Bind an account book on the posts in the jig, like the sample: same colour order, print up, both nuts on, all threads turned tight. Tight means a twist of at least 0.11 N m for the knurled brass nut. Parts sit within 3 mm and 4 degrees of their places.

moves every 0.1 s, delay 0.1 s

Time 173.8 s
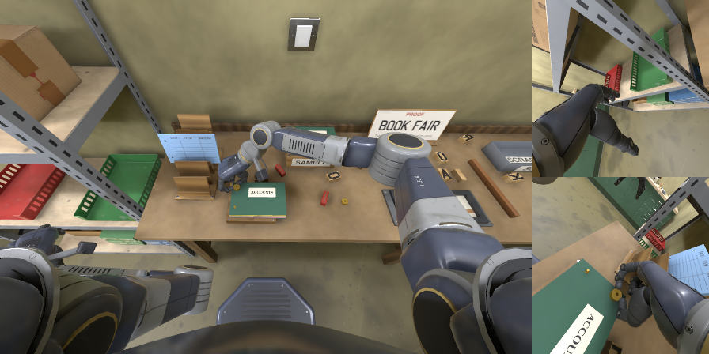C556 R470639333500600500401500483003t509532608i527555608m507544570r491539563l478540557e566575310 L362632277466594493551513415096t515512623i521394624m504394625r487393622l472396602e454626255 E500556

R501500499t506505498
Rt507505498i496494496
Rt507505497i495494495
Rt508504497
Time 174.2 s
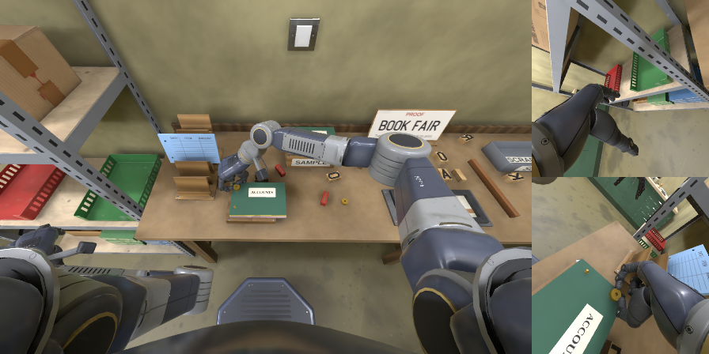C556 R470639333500600500401500483002t510532608i526555610m507544570r491539563l478540557e566575310 L362632277466594493551513415096t515512623i521394624m504394625r487393622l472396602e454626255 E500556

Rt508504497i495494496
Rt508504497
Rt508504497
Ri500496498
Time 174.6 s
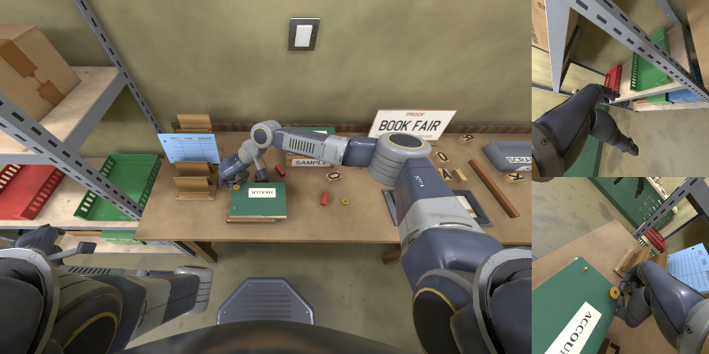C556 R471639333500600500401500483000t514533607i519554608m507544570r491539563l478540557e566575310 L362632276466594493551512415096t515512623i521394624m504394625r487393622l472396602e454626255 E500556

Rt505494500i499506501
Rt506492501i499509502
Rt504492501
Rt500497500i503504500
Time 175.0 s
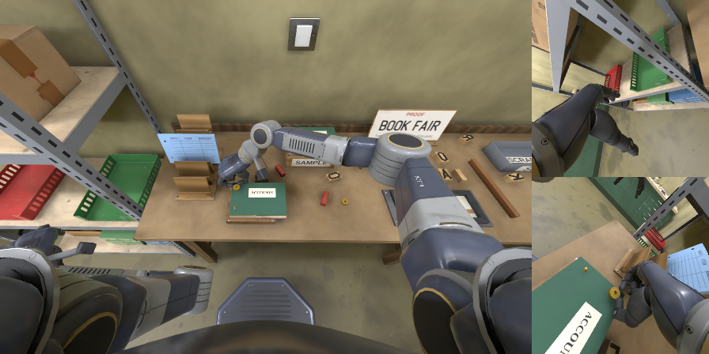C556 R471639333500600500401500483009t515528608i518560609m507544570r491539563l478540557e566575310 L362632276466594493551513415096t515512623i521394624m504394625r487393622l472396602e454626255 E500556

Rt495499500i508500500
Rt491502500i510497500
Rt492503500i507496500
Rt498505500i502494499
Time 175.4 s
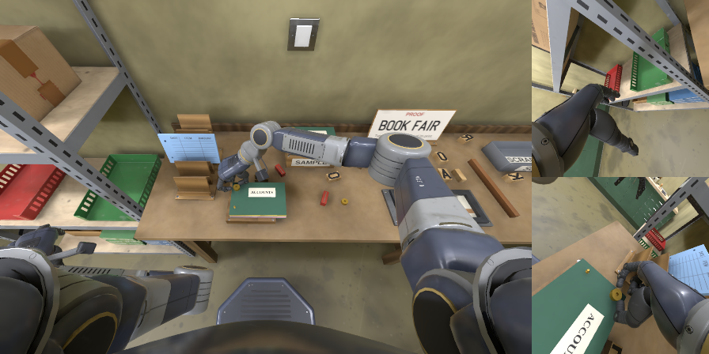C556 R470639333500600500401500483011t509526608i527560609m507544570r491539563l478540557e566575310 L362632276466594493551513415096t515512623i521394624m504394625r487393622l472396602e454626255 E500556

Rt503508498i497492497
Rt506510498i495490497
Rt506506498i495493497
hold
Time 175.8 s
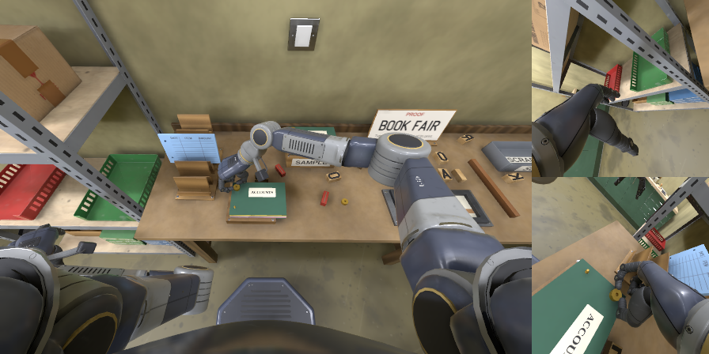C556 R470639333500600500401500483002t509532608i527554609m507544570r491539563l478540557e566575310 L362632277466594493551513415096t515512623i521394624m504394625r487393622l472396602e454626255 E500556

Rt506505498
Rt507505498i496494496
Rt508504497i496494496
Rt509504497i496494496
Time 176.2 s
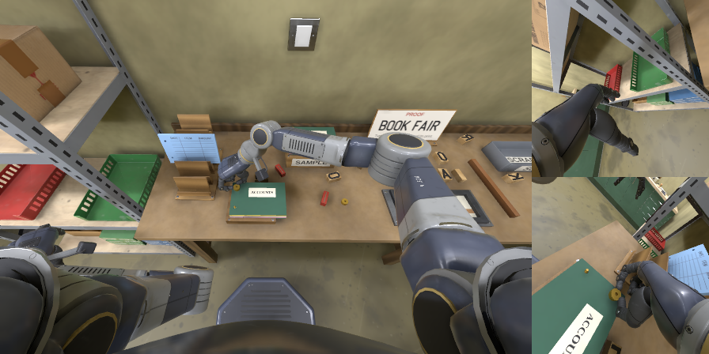C556 R470639333500600500401500483002t511533608i524555609m507544570r491539563l478540557e566575310 L362632277466594493551513415096t515512623i521394624m504394625r487393622l472396602e454626255 E500556

Ri496494496
Rt508504497
Ri499496498
Rt505495501i499505502
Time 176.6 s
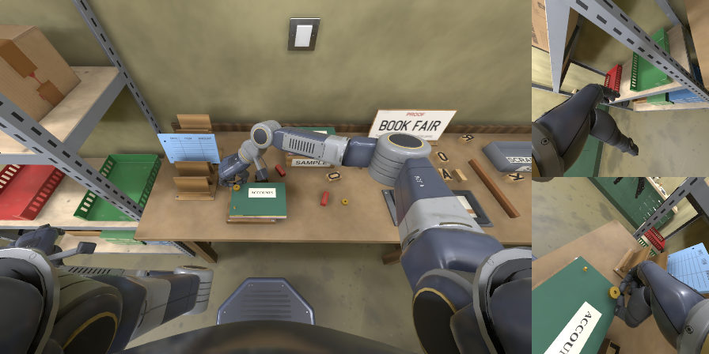C556 R471639333500600500401500483000t514533607i519553607m507544570r491539563l478540557e566575310 L362632276466594493551512415096t515512623i521394624m504394625r487393622l472396602e454626255 E500556

Rt506493501i499508502
Rt505492501i499509502
Rt502496500i502505500
Rt497498500i506501500
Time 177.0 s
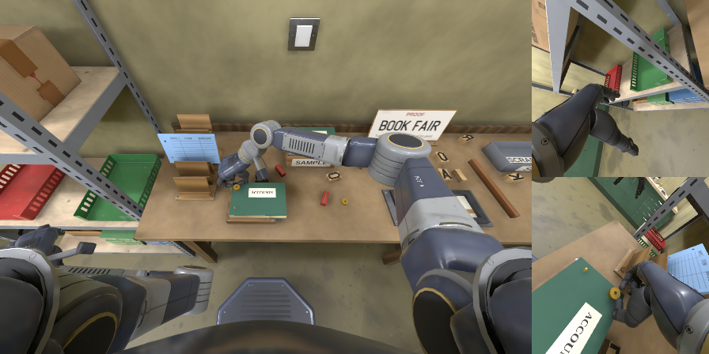C556 R471639333500600500401500483011t516526608i518561609m507544570r491539563l478540557e566575310 L362632276466594493551513415096t515512623i521394624m504394625r487393622l472396602e454626255 E500556

Rt492501500i510498500
Rt491502500i509497500
Rt495504499i504495499
Rt501507499i498492498
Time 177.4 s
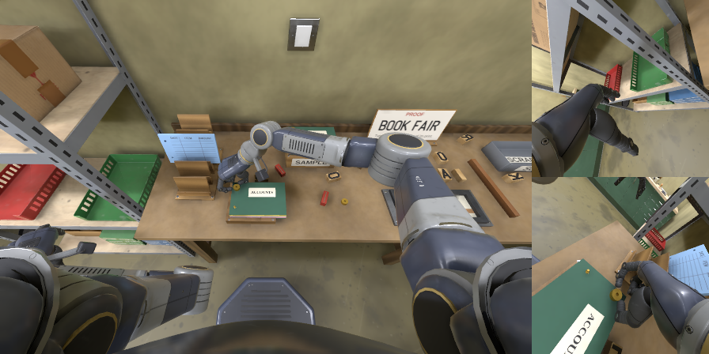C556 R470639333500600500401500483010t508527608i529560609m507544570r491539563l478540557e566575310 L362632277466594493551513415096t515512623i521394624m504394625r487393622l472396602e454626255 E500556

Rt505510498i494490497
Rt507508499i495492497
hold
Rt506505498i496494496
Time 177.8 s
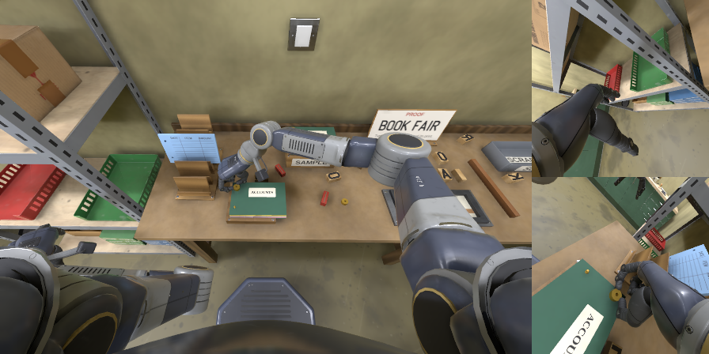C556 R470639333500600500401500483002t509532608i526555609m507544570r491539563l478540557e566575310 L362632277466594493551513415096t515512623i521394624m504394625r487393622l472396602e454626255 E500556

Rt507505497
Rt508505497i496494496
Rt508504497i496494496
Rt508504497i496494496
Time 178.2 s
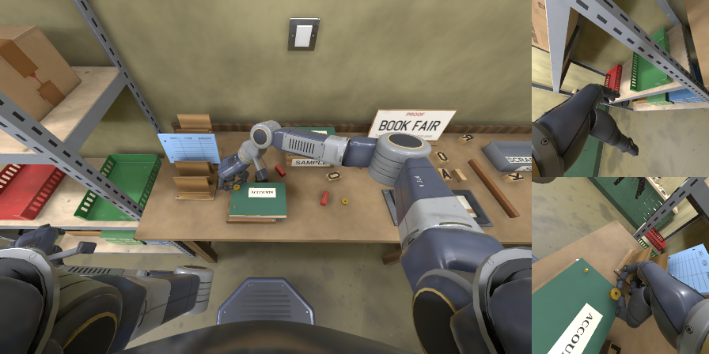C556 R470639333500600500401500483002t512533608i524555609m507544570r491539563l478540557e566575310 L362632276466594493551513415096t515512623i521394624m504394625r487393622l472396602e454626255 E500556

Rt508504497
Rt508504497
Rt505495500i498504501
Rt505494500i498507501
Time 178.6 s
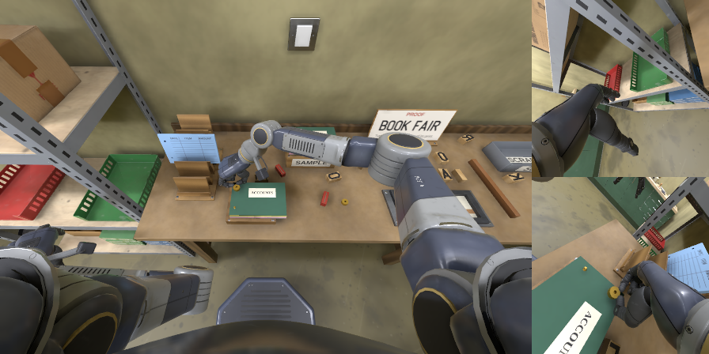C556 R471639333500600500401500483000t515533607i519553608m507544570r491539563l478540557e566575310 L362632276466594493551512415096t515512623i521394624m504394625r487393622l472396602e454626255 E500556

Rt505492501i498509502
Rt503496501i500506501
Rt499498500i504502500
Rt495500500i509499499
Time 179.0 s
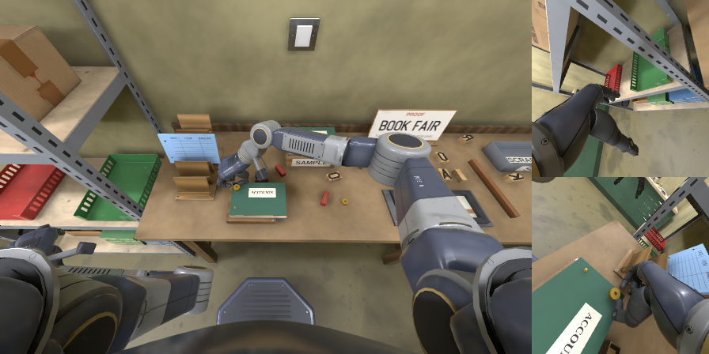C556 R470639333500600500401500483011t515527608i518562609m507544570r491539563l478540557e566575310 L362632276466594493551513415096t515512623i521394624m504394625r487393622l472396602e455626255 E500556

Rt492501500i510497499
Rt494502500i506496500
Rt499505499i501493499
Rt504509499i496491498
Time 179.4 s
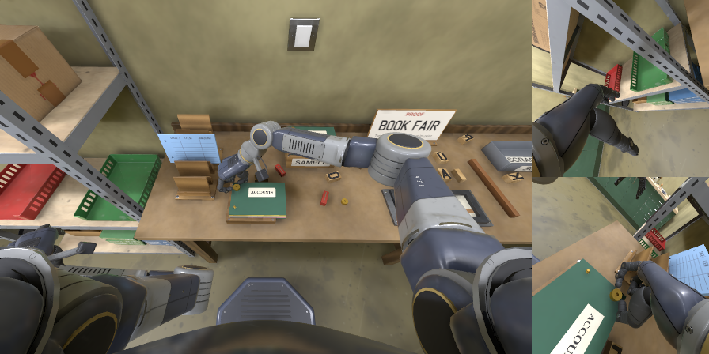C556 R470639333500600500401500483008t507528608i528559609m507544570r491539563l478540557e566575310 L362632277466594493551513415096t515512623i521394624m504394625r487393622l472396602e454626256 E500556

Rt506510498i495490497
Rt506506499i495493497
Rt506505498
Rt507505498i495494496
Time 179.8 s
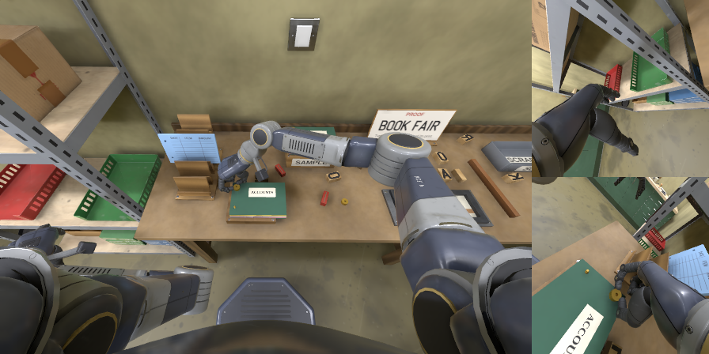C556 R470639333500600500401500483002t509532608i526555609m507544570r491539563l478540557e566575310 L362632277466594493551513415096t515512623i521394624m504394625r487393622l472396602e454626255 E500556

Rt508504498i496494496
Rt508504497i496494496
Rt508504497
Rt508504497i497494496
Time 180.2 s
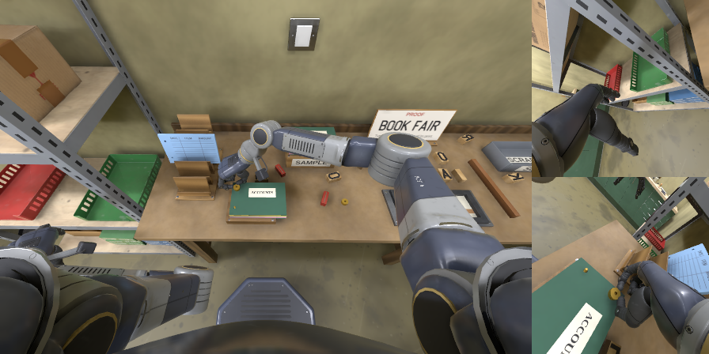C556 R470639333500600500401500483002t513533608i522555609m507544570r491539563l478540557e566575310 L362632276466594493551513415096t515512623i521394624m504394625r487393622l472396602e454626255 E500556

hold
Rt507504498i499496498
Rt505494501i499506502
Rt506492501i499509502
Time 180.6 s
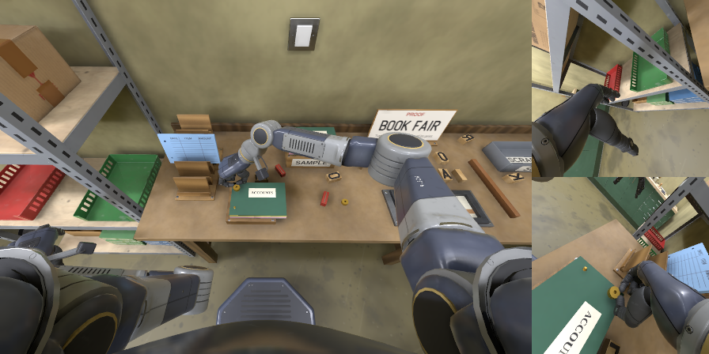C556 R471639333500600500401500483000t515533607i519553608m507544570r491539563l478540557e566575310 L362632276466594493551512415096t515512623i521394624m504394625r487393622l472396602e454626255 E500556

Rt505492500
Rt501496500i502504500
Rt495500500i507500500
Rt491502500i510498500
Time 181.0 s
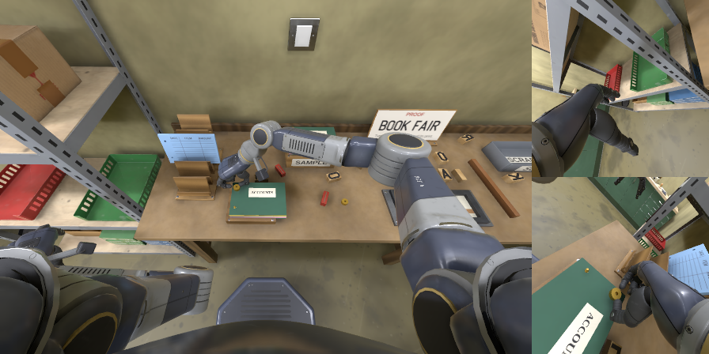C556 R471639333500600500401500483013t516525608i519562609m507544570r491539563l478540557e566575310 L362632276466594493551513415096t515512623i521394624m504394625r487393622l472396602e454626255 E500556

Rt491503500i508496500
Rt496504499i503495499
Rt502508499i498492498
Rt506510498i495490497
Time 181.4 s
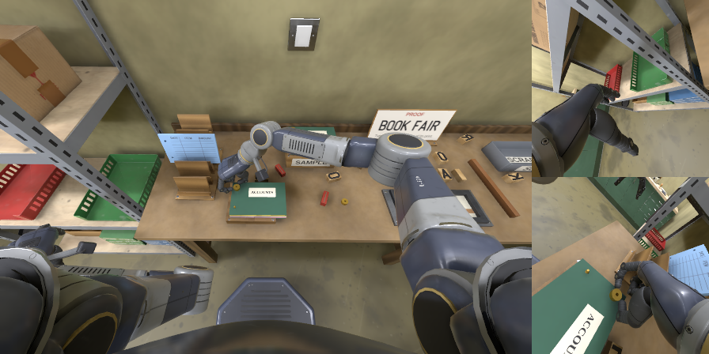C556 R470639333500600500401500483007t508528608i528557609m507544570r491539563l478540557e566575310 L362632277466594493551513415096t515512623i521394624m504394625r487393622l472396602e454626255 E500556

Rt506507499i495492497
Rt506505498
Ri495494496
Rt507505497
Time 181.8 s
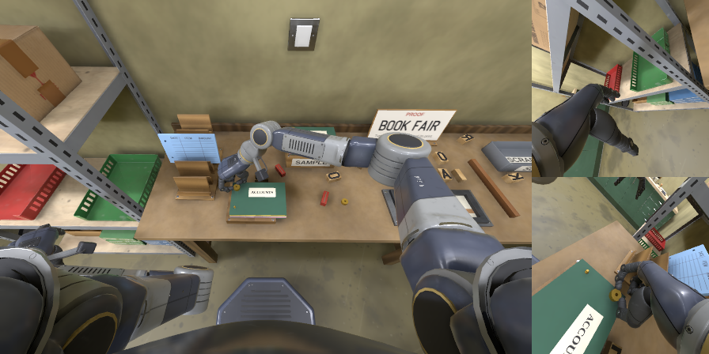C556 R470639333500600500401500483002t510532608i526555609m507544570r491539563l478540557e566575310 L362632277466594493551513415096t515512623i521394624m504394625r487393622l472396602e454626255 E500556

Rt508505497i495494495
Rt508504497
Rt508504497i496494496
Rt508504497
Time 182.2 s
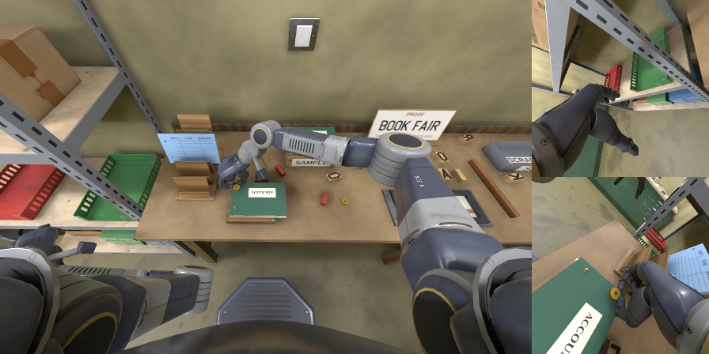C556 R471639333500600500401500483001t513533608i521555608m507544570r491539563l478540557e566575310 L362632276466594493551512415096t515512623i521394624m504394625r487393622l472396602e454626255 E500556

hold
Rt505495501i499504502
Rt506493501i499508502
Rt506492500i499509501
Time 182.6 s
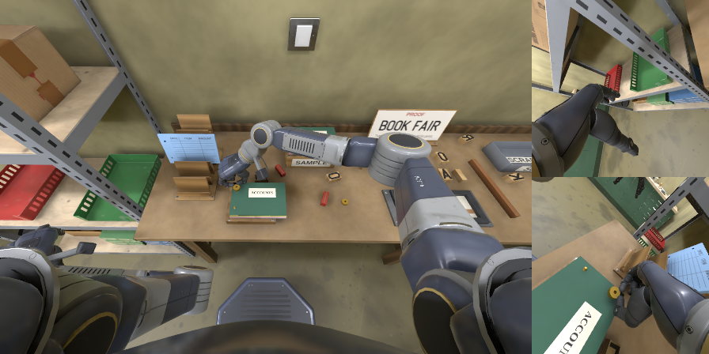C556 R471639333500600500401500483001t515533607i519553608m507544570r491539563l478540557e566575310 L362632276466594493551512415096t515512623i521394624m504394625r487393622l472396602e454626255 E500556

Rt503496500i501506500
Rt498498500i505502500
Rt492502500i509498500
Rt490503500i509497500
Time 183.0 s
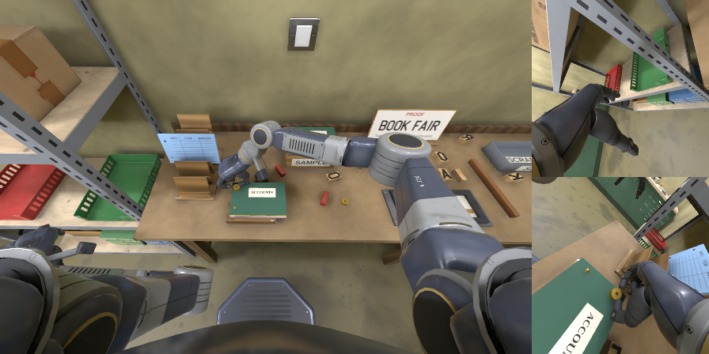C556 R470639333500600500401500483013t515525608i521562609m507544570r491539563l478540557e566575310 L362632276466594493551513415096t515512623i521394624m504394625r487393622l472396602e454626255 E500556

Rt494504500i505495500
Rt500506499i500493499
Rt505509498i496491497
Rt506509497i495491496
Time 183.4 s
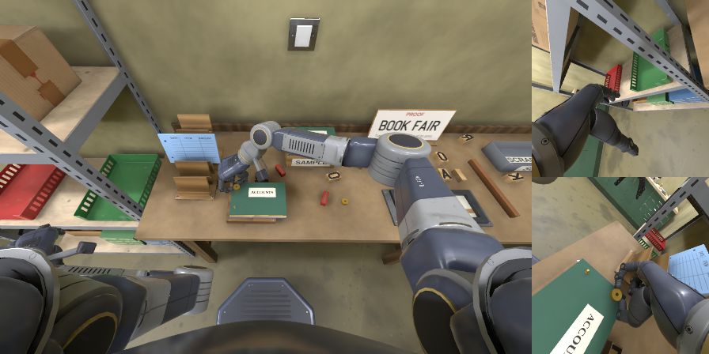C556 R470639333500600500401500483004t509530608i527555609m507544570r491539563l478540557e566575310 L362632277466594493551513415096t515512623i521394624m504394625r487393622l472396602e454626255 E500556

Rt506506499
Rt506505498i495494497
Rt507505497i495494496
Rt508505497i495494496
Rt508504497i496494496
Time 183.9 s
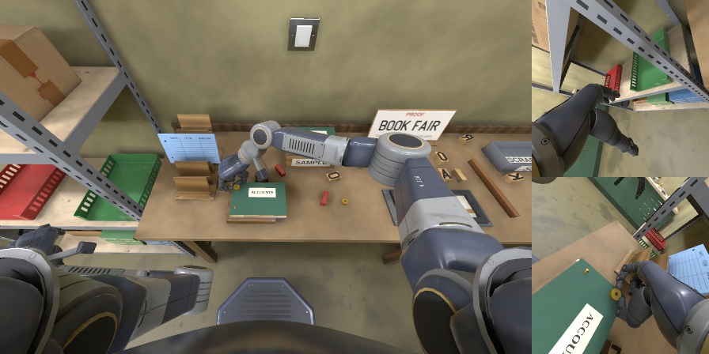C556 R470639333500600500401500483002t511533608i525556609m507544570r491539563l478540557e566575310 L362632277466594493551513415096t515512623i521394624m504394625r487393622l472396602e454626255 E500556

Rt508504497i496494496
Rt508504497
Ri498495497
Rt507504498
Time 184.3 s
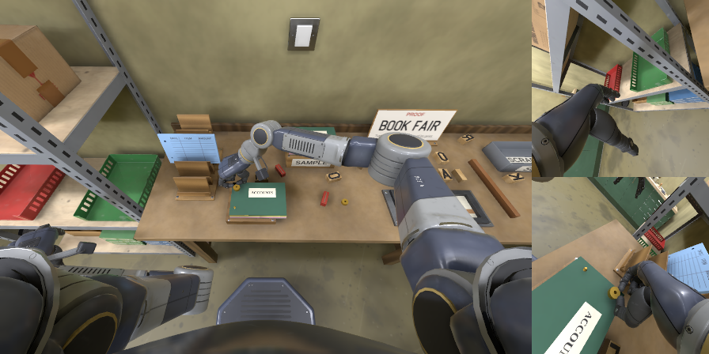C556 R471639333500600500401500483001t514533607i520554608m507544570r491539563l478540557e566575310 L362632276466594493551512415096t515512623i521394624m504394625r487393622l472396602e454626255 E500556

Rt505494500i498506501
Rt506492501i499509502
Rt504493501
Rt500497500i503504500
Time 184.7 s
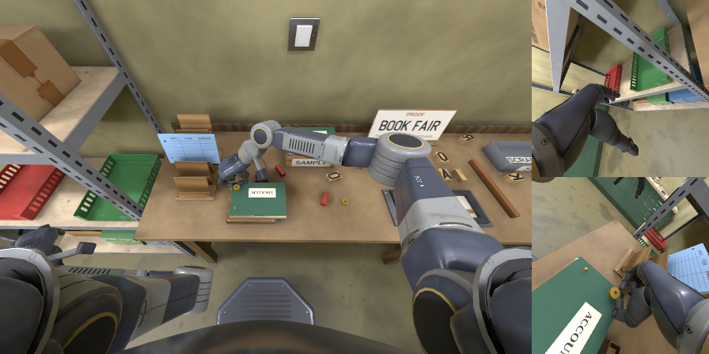C556 R471639333500600500401500483009t515528608i518560609m507544570r491539563l478540557e566575310 L362632276466594493551513415096t515512623i521394624m504394625r487393622l472396602e454626255 E500556

Rt496499500i508500500
Rt492501500i510497500
Rt494502500i507496500
R501500499t498505500i502494499
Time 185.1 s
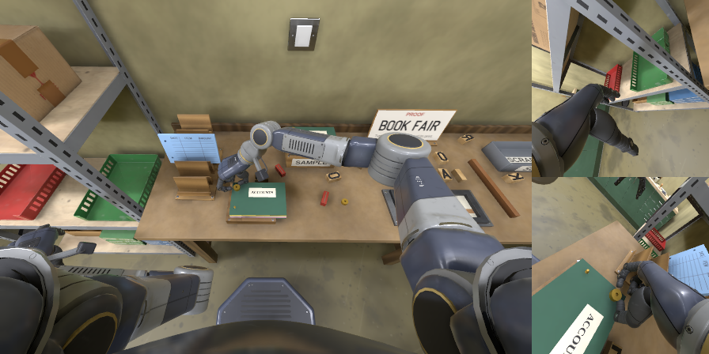C556 R470639332500600500401500483010t509527608i527560609m507544570r491539563l478540557e566575310 L362632276466594493551513415096t515512623i521394624m504394625r487393622l472396602e454626255 E500556

Rt503508499i496492498
Rt506510498i495490497
Rt506506498
Rt506505498i496494497
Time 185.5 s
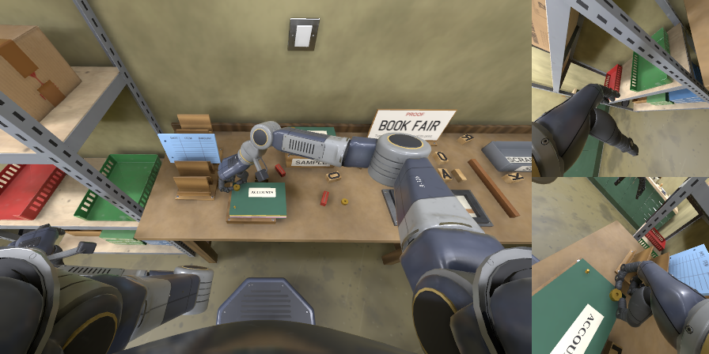C556 R470639333500600500401500483003t509532608i527555609m507544570r491539563l478540557e566576310 L362632277466594493551513415096t515512623i521394624m504394625r487393622l472396602e454626255 E500556

Rt506505498i495494496
Rt507505497
Rt508505497i496494496
Rt508504497i496494496
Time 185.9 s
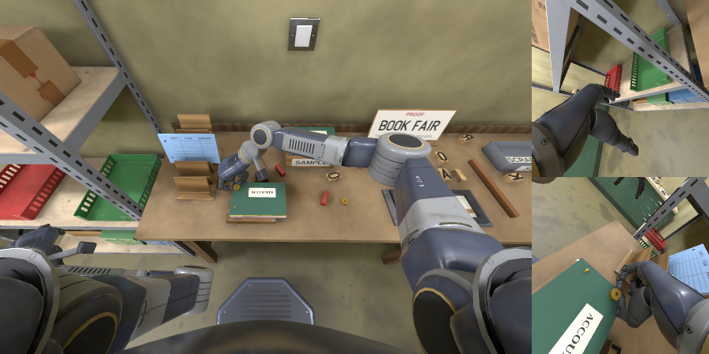C556 R470639333500600500401500483002t511532608i524555610m507544570r491539563l478540557e566575310 L362632277466594493551513415096t515512623i521394624m504394625r487393622l472396602e454626255 E500556

Rt509504497i496494496
Rt508504497
hold
Rt505495500i498504501
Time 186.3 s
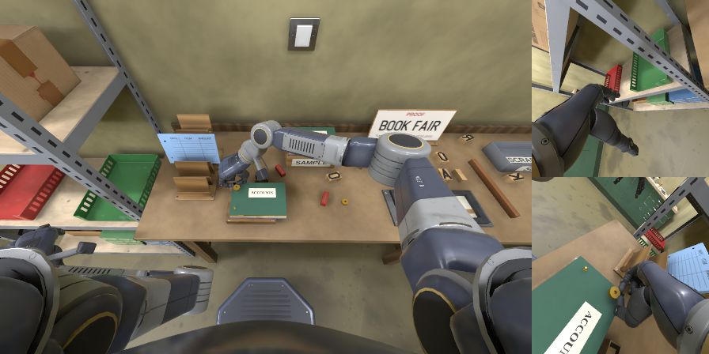C556 R471640333500600500401500483001t515533608i519553608m507544570r491539563l478540557e566575310 L362632276466594493551512415096t515512623i521394624m504394625r487393622l472396602e454626255 E500556

Rt505493500i498508501
Rt505493500i498509501
Rt502496500i501505500
Rt497499500i506501500
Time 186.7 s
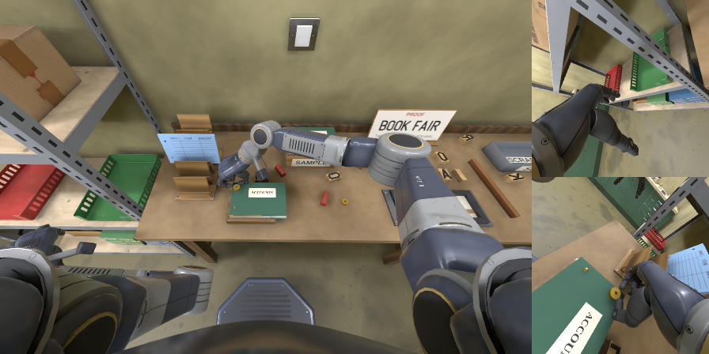C556 R470639333500600500401500483011t515527607i518561609m507544570r491539563l478540557e566575310 L362632276466594493551513415096t515512623i521394624m504394625r487393622l472396602e454626255 E500556

Rt493501500i510498500
Rt491502500i509497500
Rt495504500i504495499
Rt501507499i498492498
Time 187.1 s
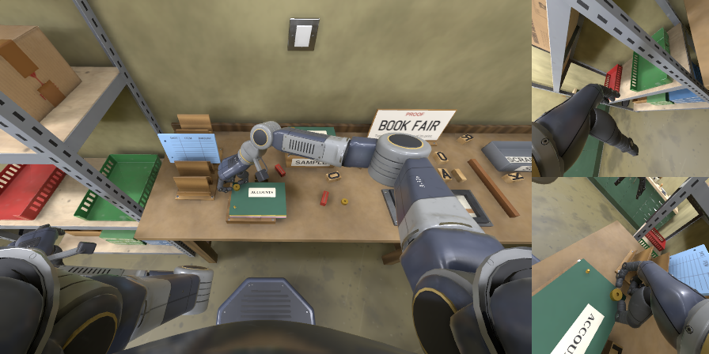C556 R470639333500600500401500483010t508527608i528559609m507544570r491539563l478540557e566576310 L362632277466594493551513415096t515512623i521394624m504394625r487393622l472396602e454626256 E500556

Rt506510498i495490497
Rt507507498
Rt506505499i496494497
hold
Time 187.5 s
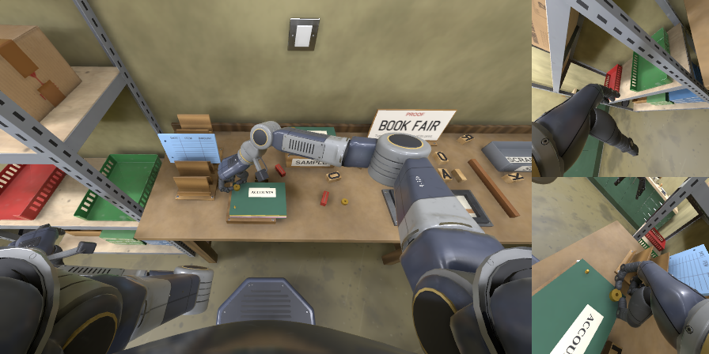C556 R470639333500600500401500483002t509532608i526554609m507544570r491539563l478540557e566576310 L362632277466594493551513415096t515512623i521394624m504394625r487393622l472396602e454626255 E500556

Rt507505498
Ri496494496
Rt508504497i496494496
Rt508504497i496494496
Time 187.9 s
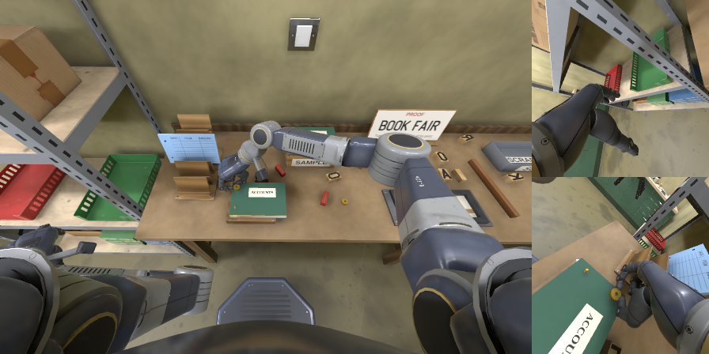C556 R470639333500600500401500483001t511533608i524555609m507544570r491539563l478540557e566575310 L362632277466594493551513415096t515512623i521394624m504394625r487393622l472396602e454626255 E500556

hold
Rt507503498i498494497
Rt504495501i498503501
Rt504493501i499506501
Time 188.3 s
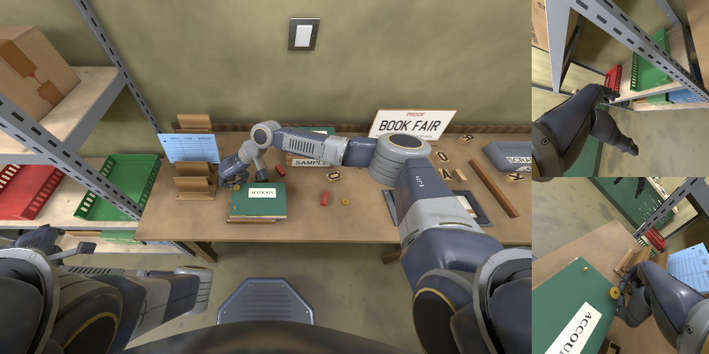C556 R471640333500600500401500483000t514534607i520554608m507544570r491539563l478540557e566575310 L362632276466594493551512415096t515512623i521394624m504394625r487393622l472396602e454626255 E500556

Rt504492501i500509501
Rt503494501i502506500
Rt500497500i505502500
Rt496499500i507498500
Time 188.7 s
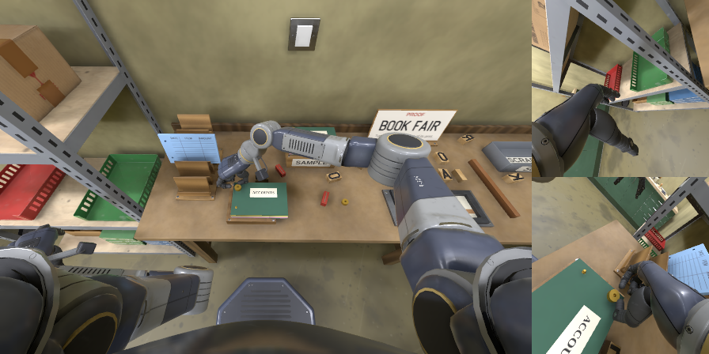C556 R470640333500600500401500483011t513527607i520562609m507544570r491539563l478540557e566575310 L362632276466594493551512415096t515512623i521394624m504394625r487393622l472396602e455626255 E500556

Rt494501500i508497500
Rt496503500i505496500
Rt500505500i500494499
Rt504509499i495491498
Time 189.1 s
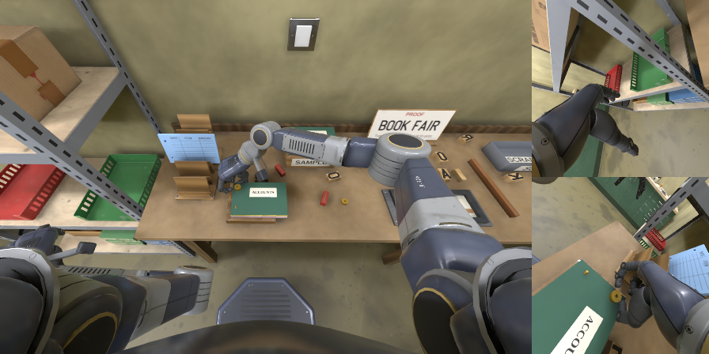C556 R470639333500600500401500483008t508528608i529558609m507544570r491539563l478540557e566576310 L362632277466594493551513415096t515512623i521394624m504394625r487393622l472396602e454626256 E500556

Rt506510498i495490497
Rt506507498i496494497
hold
Rt505502499
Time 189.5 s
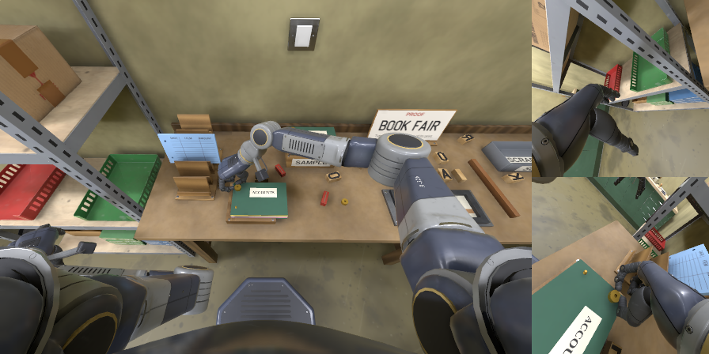C556 R470640333500600500401500483000t510535607i525552608m507544570r491539563l478540557e566576310 L362632277466594493551513415096t515512623i521394624m504394625r487393622l472396602e455626255 E500556

Rt505502499
Ri498497498
Rt505502499
Rt505502499i497497498
hold
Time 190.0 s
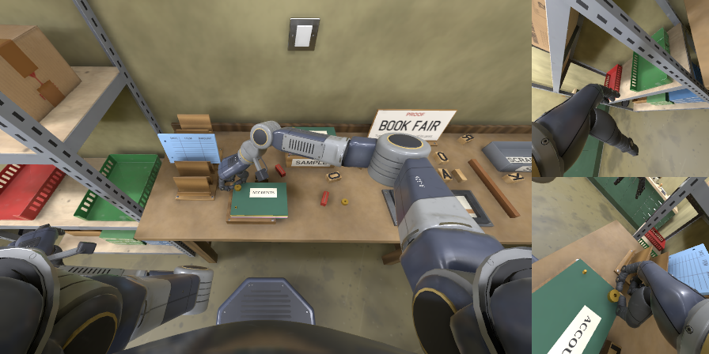C556 R470640333500600500401500483000t512535607i524552607m507544570r491539563l478540557e566576310 L362632276466594493551513415096t515512623i521394624m504394625r487393622l472396602e454626255 E500556

Rt505502499
Rt501494501i502506502
Rt499492501i503509502
Ri503509502
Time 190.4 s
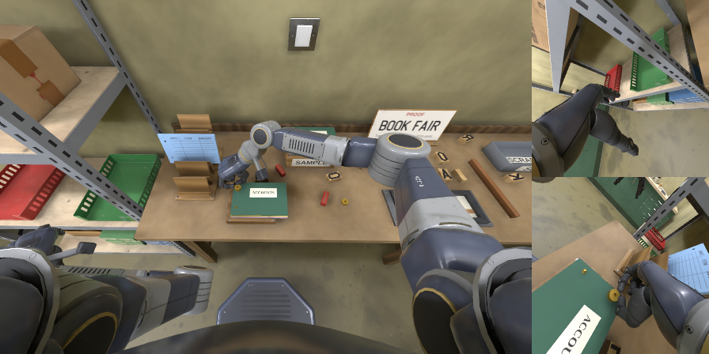C556 R470640333500600500401500483000t512534607i522552607m507544570r491539563l478540557e566575310 L362632276466594493551512415096t515512623i521394624m504394625r487393622l472396602e454626255 E500556

Rt499496501i503504501
Rt498499500i504500500
Rt497501500i504499500
Ri502498500
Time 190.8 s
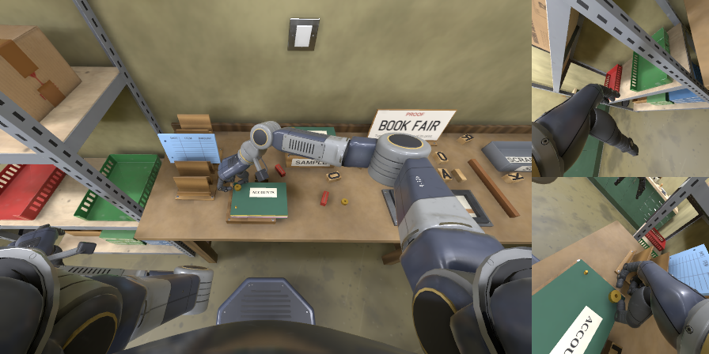C556 R470639333500600500401500483010t509527608i526560609m507544570r491539563l478540557e566576310 L362632276466594493551513415096t515512623i521394624m504394625r487393622l472396602e454626255 E500556

Rt500503500i500496499
Rt503507499i496493498
Rt506510498i495491497
Rt507507498
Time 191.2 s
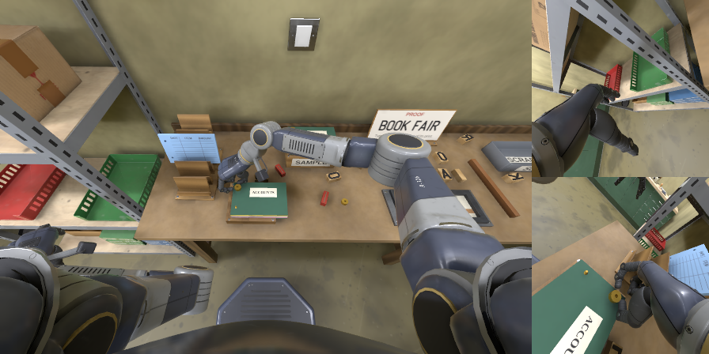C556 R470640333500600500401500483005t508530608i527556608m507544570r491539563l478540557e566576310 L362632277466594493551513415096t515512623i521394624m504394625r487393622l472396602e454626255 E500556

hold
hold
Ri497496498
hold
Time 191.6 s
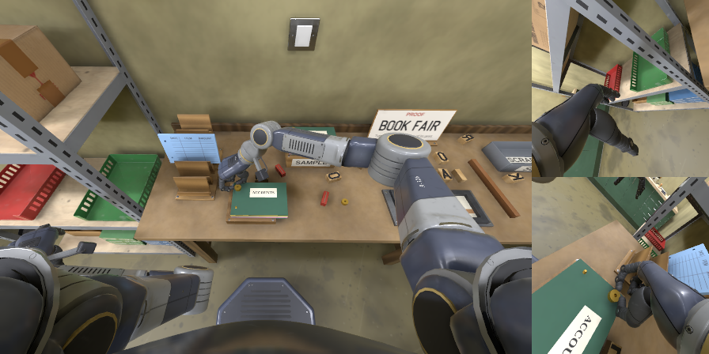C556 R470640333500600500401500483000t511533607i525552608m507544570r491539563l478540557e566576310 L362632276466594493551513415096t515512623i521394624m504394625r487393622l472396602e455626255 E500556

Rt505503499
Ri499497498
hold
Ri499497497
Rt503503498
